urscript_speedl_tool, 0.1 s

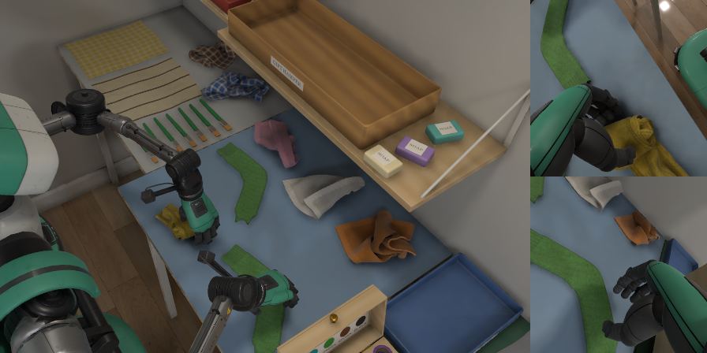R 15 1008 531, 0 100 0, 75 0 66, 42, tips 15 18 124, 21 75 125, 4 76 125, -13 76 122, -27 78 109. L -180 1063 767, -26 90 33, -57 -43 70, 51, tips 15 -15 124, 21 -81 126, 4 -81 125, -12 -79 122, -28 -81 110. Base. Camera 1092, 1 75 67, 100 -1 0

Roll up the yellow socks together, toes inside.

speedl(in_tool([0.000, 0.000, 0.000, 0.00, 0.00, 0.00]), a=5) # right
rq_move(142) # right
set_thumb([0.000, 0.000, 0.000]) # right
set_index([0.000, 0.000, 0.000]) # right
set_middle([0.000, 0.000, 0.000]) # right
set_ring([0.000, 0.000, 0.000]) # right
set_little([0.000, 0.000, 0.000]) # right
speedl(in_tool([-0.002, 0.008, 0.013, -0.13, 0.00, -0.01]), a=5) # left
rq_move(126) # left
set_thumb([0.000, 0.046, 0.000]) # left
set_index([0.000, -0.037, 0.000]) # left
set_middle([0.000, -0.038, 0.000]) # left
set_ring([0.000, 0.000, 0.000]) # left
set_little([0.000, 0.013, 0.007]) # left
set_base([0.000, 0.000, 0.00])
